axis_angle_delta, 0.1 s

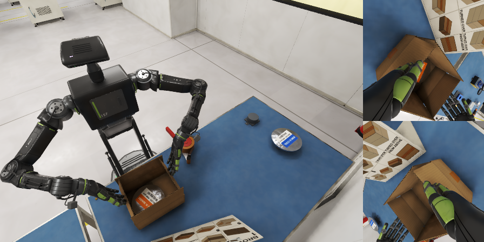R 481 -101 1075, 3 100 -7, 34 -7 -94, 30, tips 55 104 74, 27 143 97, 4 155 101, -18 145 97, -40 123 85. L 476 90 1074, 0 -100 -6, -34 -6 94, 30, tips 54 -105 74, 27 -143 97, 4 -155 100, -17 -145 97, -39 -123 85. Base. Camera 913 -41 1851, -58 33 -75, 52 85 -3

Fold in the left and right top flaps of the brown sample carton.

right position: 0.0 0.1 -0.1; rotation: 0.96 0.06 0.27 0.6; gripper: 3.0; thumb: 0.0 0.0 0.0; index: 0.0 0.0 0.0; middle: 0.0 -0.2 0.2; ring: 0.0 0.0 0.0; little: 0.0 0.0 0.0
left position: 0.0 -0.2 0.0; rotation: -0.93 0.15 -0.33 0.8; gripper: 2.9; thumb: 0.1 0.0 0.0; index: 0.0 -0.1 -0.1; middle: -0.1 0.2 0.3; ring: 0.0 0.0 0.0
base: 0.0 0.0 0.0
